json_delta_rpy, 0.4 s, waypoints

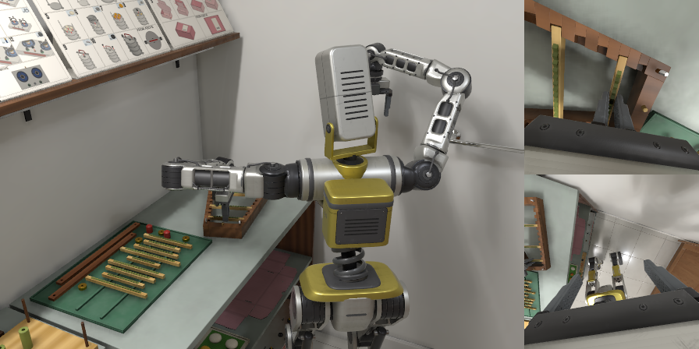R 376 -148 433, 0 0 -100, 0 -100 0, 110. L 364 370 48, 0 0 -100, -98 21 0, 11. Base. Camera -1227 342 960, 90 -6 -42, -7 -100 -1

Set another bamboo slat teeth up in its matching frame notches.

{"right": {"position": {"x": 0.0, "y": 0.1, "z": 0.0}}, "left": {"position": {"x": 0.0, "y": 0.4, "z": -1.1}, "grip": 0.19}}
